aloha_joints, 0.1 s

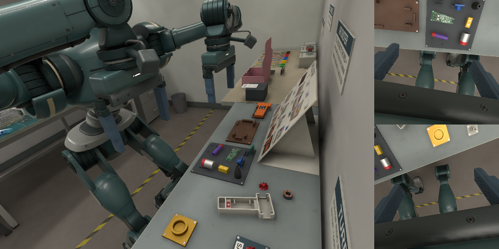R joints 108 45 -88 115 -72 98 -109, 385 -161 267, 0 0 -100, 0 -100 0, 110. L joints 100 42 -86 115 101 -97 74, 393 138 229, 0 0 -100, 0 -100 0, 110. Torso joints 261. Base. Camera 674 -361 445, -58 66 -48, 79 59 -16
[1.745, 0.725, -1.500, 1.999, 1.768, -1.684, 1.290, 1.00, 1.888, 0.787, -1.537, 2.004, -1.257, 1.707, -1.898, 1.00, 0.261, 0.000, 0.000, 0.000]

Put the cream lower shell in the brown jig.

[1.745, 0.726, -1.500, 2.000, 1.768, -1.685, 1.290, 1.00, 1.889, 0.787, -1.537, 2.005, -1.257, 1.707, -1.897, 1.00, 0.261, 0.030, -0.026, 0.060]
